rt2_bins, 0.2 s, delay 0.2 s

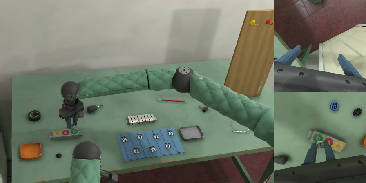R 1015 -154 865, 0 0 -100, 24 97 0, 23. L 676 250 1047, 0 0 -100, 0 100 0, 110. Camera 300 847 2084, 29 -72 -63, -89 -44 9

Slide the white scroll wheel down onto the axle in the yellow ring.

0 144 141 123 128 128 128 254 129 128 127 128 128 128 0
